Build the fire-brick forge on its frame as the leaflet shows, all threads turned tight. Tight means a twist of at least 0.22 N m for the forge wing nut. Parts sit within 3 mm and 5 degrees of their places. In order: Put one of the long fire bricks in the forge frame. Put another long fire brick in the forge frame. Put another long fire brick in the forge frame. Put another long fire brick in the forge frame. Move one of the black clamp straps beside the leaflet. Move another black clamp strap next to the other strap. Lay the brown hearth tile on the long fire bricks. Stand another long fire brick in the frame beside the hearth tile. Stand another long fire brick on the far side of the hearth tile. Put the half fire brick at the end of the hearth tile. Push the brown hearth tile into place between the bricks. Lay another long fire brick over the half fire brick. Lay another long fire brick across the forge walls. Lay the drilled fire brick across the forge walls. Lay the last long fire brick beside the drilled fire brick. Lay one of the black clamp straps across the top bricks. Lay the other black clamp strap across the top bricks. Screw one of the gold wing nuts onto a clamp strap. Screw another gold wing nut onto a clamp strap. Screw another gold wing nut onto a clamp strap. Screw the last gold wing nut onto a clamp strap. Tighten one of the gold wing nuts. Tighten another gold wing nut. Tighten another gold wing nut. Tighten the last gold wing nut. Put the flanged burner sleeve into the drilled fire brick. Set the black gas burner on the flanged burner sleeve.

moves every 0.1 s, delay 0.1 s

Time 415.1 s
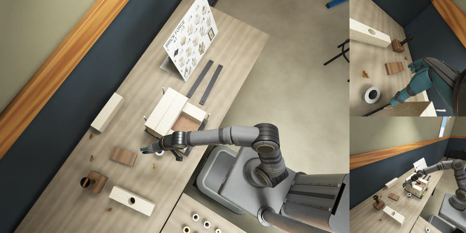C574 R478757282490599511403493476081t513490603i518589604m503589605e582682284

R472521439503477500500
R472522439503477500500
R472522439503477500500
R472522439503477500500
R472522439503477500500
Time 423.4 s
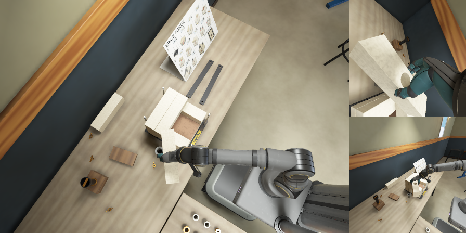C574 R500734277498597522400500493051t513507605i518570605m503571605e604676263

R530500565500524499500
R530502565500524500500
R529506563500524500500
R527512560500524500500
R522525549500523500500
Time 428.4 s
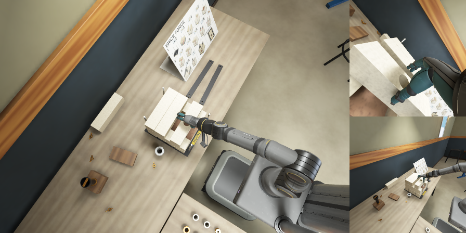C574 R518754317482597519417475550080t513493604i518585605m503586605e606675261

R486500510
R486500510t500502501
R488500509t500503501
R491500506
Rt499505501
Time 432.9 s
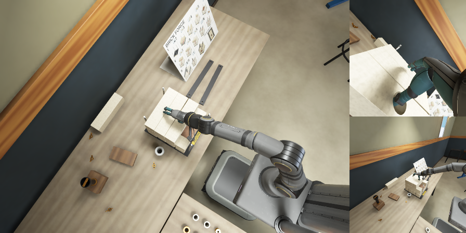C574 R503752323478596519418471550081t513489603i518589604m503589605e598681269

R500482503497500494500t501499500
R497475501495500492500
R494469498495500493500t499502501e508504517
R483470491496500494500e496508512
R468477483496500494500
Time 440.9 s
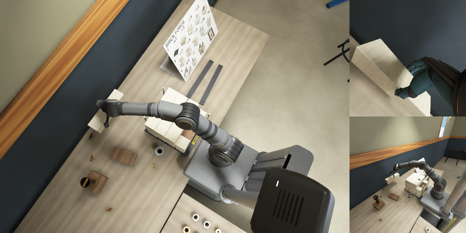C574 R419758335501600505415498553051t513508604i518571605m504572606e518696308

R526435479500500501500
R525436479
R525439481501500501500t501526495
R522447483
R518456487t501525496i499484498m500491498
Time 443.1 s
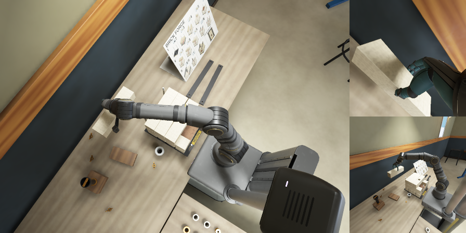C574 R440722323500600506415497552051t513508604i517571605m503572605e542679299

B449471499
B444468499
B441467500
B439465500
B439465500
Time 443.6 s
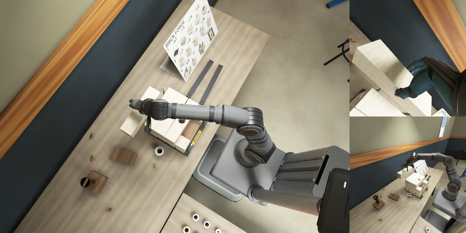C574 R471722322500600506415497553051t513507604i517571605m503572605e573679299

B440466500
B444468500
B448470499
B454474499
B461478500
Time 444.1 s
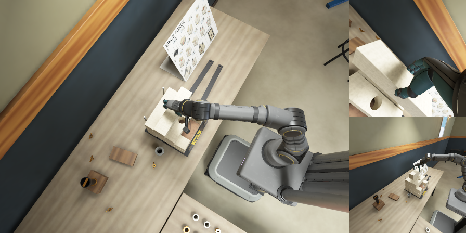C574 R506722322500600506415497553051t513507604i517571605m503572605e607679298

B470483500
B480488500
B490494500
hold
hold
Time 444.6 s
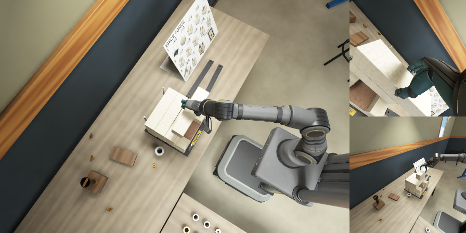C574 R522722322500600506415497553051t513507604i517571605m503572605e624679298

hold
hold
R502498499
R506501489501499501500
R510506478502499502500
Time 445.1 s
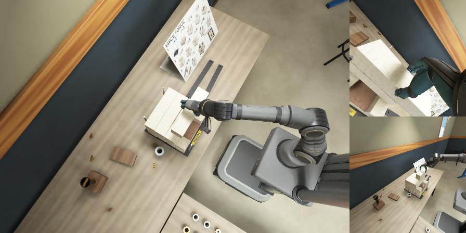C574 R522722322500600506415497553051t513507604i517571605m503572605e623679298

R515518472502499502500
R517529474502499502500
R515535482
R511533490
R507522496
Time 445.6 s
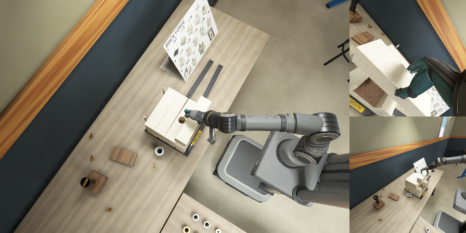C574 R526729313498600509415494552051t513507604i517571605m503572605e629676292

R503511499
hold
hold
hold
hold
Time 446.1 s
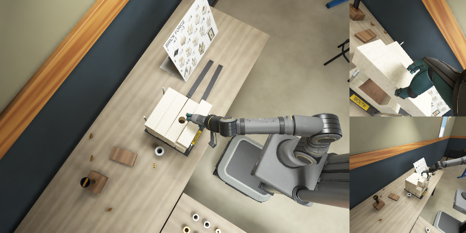C574 R528736311497600509414493551051t513507604i517571605m503572605e630675292

hold
hold
R501499501499501500500
R501504501
R501510501
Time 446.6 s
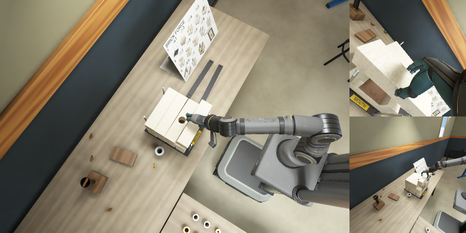C574 R528736311497600508414493551051t513507604i517571605m503572605e630675292

R501517500
R501522500501500501500
R502524500502500503500
R502524499503500505500
R503522499504500507500
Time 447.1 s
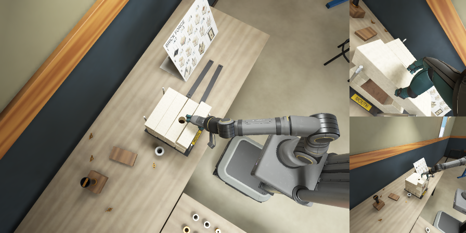C574 R528743311497600509415493552051t513507604i517571605m503572605e628676292

R504519498504500508500i501485498m500492499
R504515499
R503511499
R502508500
R501506500
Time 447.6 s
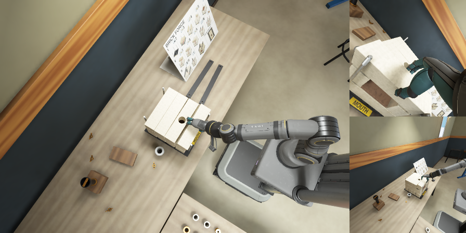C574 R528751311489598513416483552051t513508604i519571605m504572605e628676290

hold
hold
hold
hold
hold
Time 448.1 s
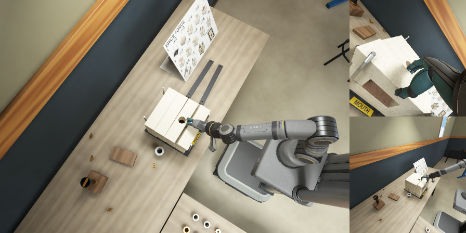C574 R528753311489598513416483552051t513508605i519572605m504572605e627676290

R501499500t500513499i500492500m500495500
R502498500t501500500i500500501m500499500
R502496500t500499500i500501500m500501500
R503494500t500499500i500501500m500501500
R503492500t500498500i500502500m500502500
R502492500501500501500t500495500i500503500m500504500
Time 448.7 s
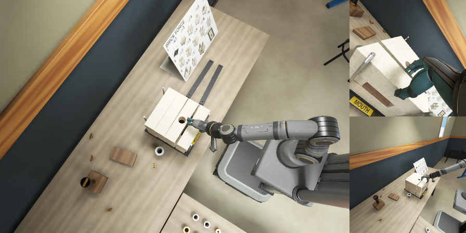C574 R529752311488598513416483552054t513506605i519573606m504573606e628676290

R501496501503500505500t500497500i499501500m500501500
R501501501506500509500t500499500
R501506502507500512500
R500507501508500513500
R497506501505500510500
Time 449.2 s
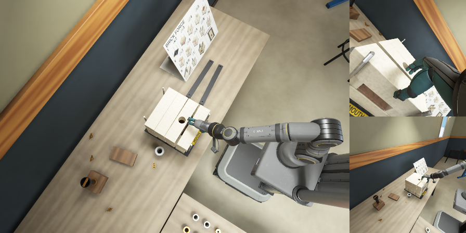C574 R529752311480596520418472550059t513503605i518575606m503575606e630675288

R495503502
R494501504501500503500
R494500505t500501500
R495500504t500502500
Rt500503500
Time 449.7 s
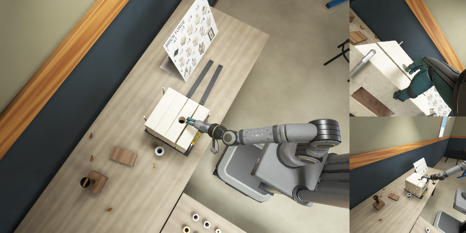C574 R527753312473593523420465549060t513502604i518575606m503575606e628675288

hold
Rt500503500
Rt500503500
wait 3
R499499501t499503501
hold
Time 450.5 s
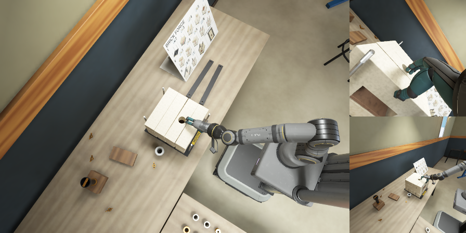C574 R527753312473593523420464549058t513504604i518575606m503575606e627676288

hold
hold
Rt500502500
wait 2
R502495500
R503491499
R501485500500500499500t500501499
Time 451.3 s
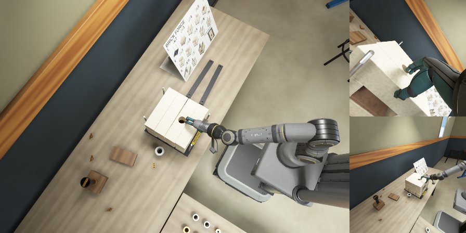C574 R527753312473593523420464549058t512505605i518575606m503575606e628676288

R495483503
R481486512499500498500t500498500
R468493520498500497500
R457498527497500496500
R453501530497500496500
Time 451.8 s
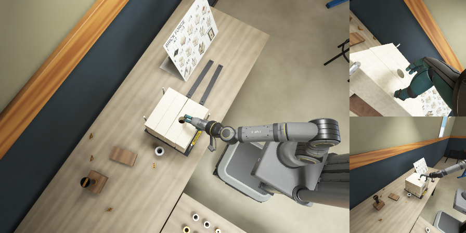C574 R523747315474594523420466549058t512504605i518575606m503575606e627676289

R459504527497500497500
R468508523498500497500
R481512516
R491513512
R497510507
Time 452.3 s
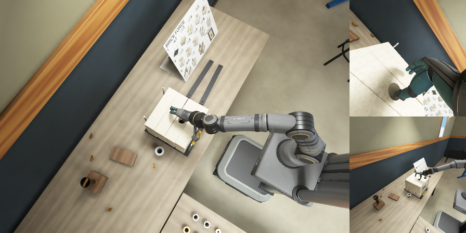C574 R508750324480596519418473551058t512504605i518575606m503575606e614685297

R501505506
R502502505
hold
hold
R501499501
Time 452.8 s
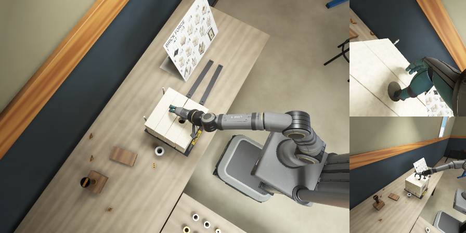C574 R507752327480596519418473551058t512504605i518575606m503575606e613686297

hold
hold
hold
R500500501
hold
hold
R501500502
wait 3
R501499501
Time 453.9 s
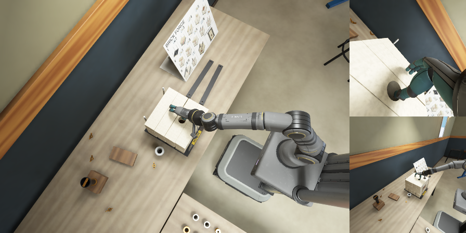C574 R508752327480596519418472551058t513504605i518575606m503575606e613686297

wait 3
R500497499
R499493498
R499485498
R499480499
R500483500
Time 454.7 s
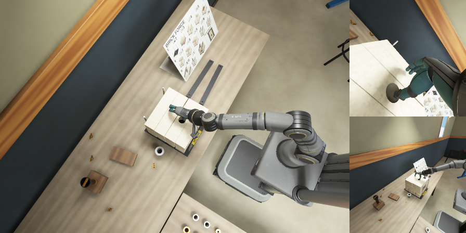C574 R507750326480596519418472551058t513504605i518575606m503575606e613686297

R500489501
hold
hold
hold
hold
R505490506499499500500t500501500i500501500
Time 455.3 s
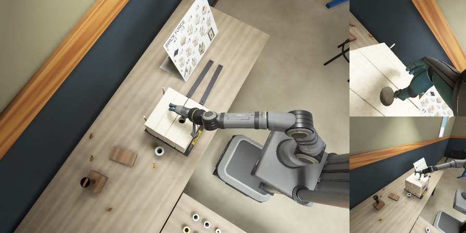C574 R507746326480596519418472551058t513504605i518575606m503575606e614685298

R511483513499499499500t500507500i500496500m500497499
R523485528498499498500t500501500i500499500m500498500
R534496542497498496500t500503500i500498500m500498500
R542507552496498495500t501514499i500491500m500494500e527493525
R545513556495498495500t500501500i500499500m500499500
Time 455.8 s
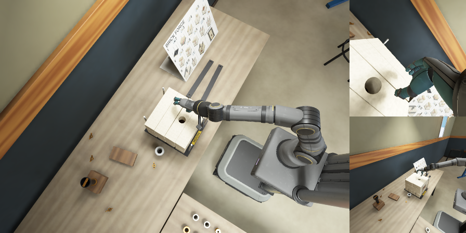C574 R515743335482597517417476550052t513508605i518573606m504572605e619682300

R546516557495498495500t500497500
R546517556495498495500
R546518556495498494500
R546519556495498494500
R545521556496498495500
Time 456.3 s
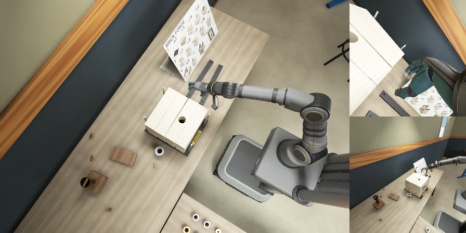C574 R533750357489599510414485549051t513508605i518572606m504572605e630682312

R545524555496498495500
R544528554496498495500
R543532553496498495500
R540538549496498495500e521531536
R536545545497499496500e517534533
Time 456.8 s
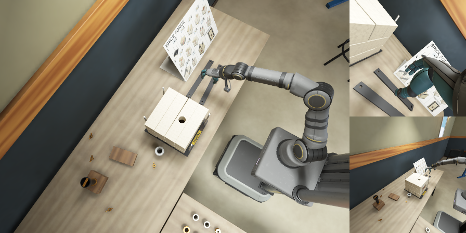C574 R551760378495600504412494547051t513508605i518572606m504572605e640689326

R528554535497499497500
R520562524
R511567513499499498500
R505568506
R501561501
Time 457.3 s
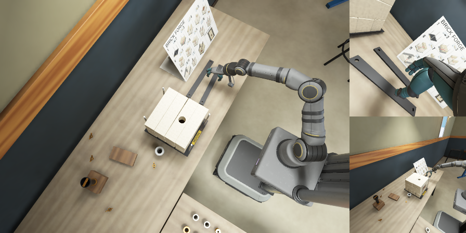C574 R561783389499600500411499546051t513508605i518572606m504572605e644703337

R501550500
R500532500
R500517500
hold
hold
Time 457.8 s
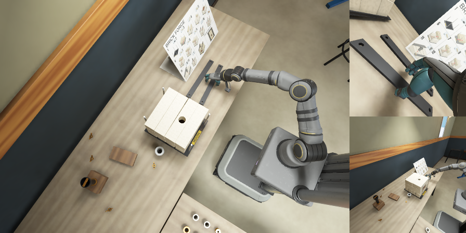C574 R561799389500600500411500546052t513508605i518572606m504572605e640712341

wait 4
R500499499
hold
hold
hold
R501507500t500502500i500498500m500497500
R501513500t500504500i500496500m500495500
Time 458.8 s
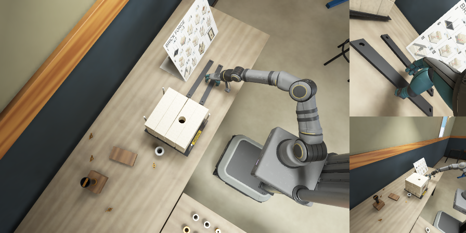C574 R561799389500600500411499546052t513508605i518572606m504572605e640711341

R501515500m500495500
R500511500t500504500i500496500m500495500
Rt500504500i500495500m500495500
Rt500504500i500495500m500495500
R500501500t500504500i500494500m500495500
